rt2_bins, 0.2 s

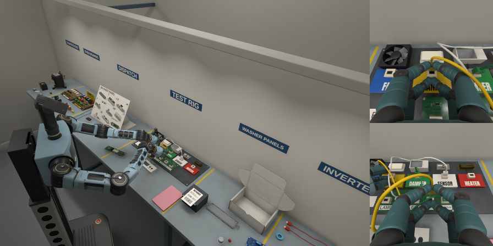R 674 -31 128, 68 31 -67, 42 -91 0, 0, tips 19 -6 131, 19 10 132, -19 4 131, -19 -5 131. L 697 164 72, 68 33 -65, 41 -91 -3, 1, tips 19 9 130, 19 -8 131, -19 -4 131, -19 5 131. Base. Camera 279 -1179 1219, 35 75 -57, 92 -39 5

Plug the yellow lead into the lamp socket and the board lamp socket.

0 128 128 128 128 128 128 255 128 128 128 128 128 128 128 128 128 128 128 128 126 128 124 128 128 128 255 128 128 128 128 128 128 128 128 128 128 128 128 128 128 128
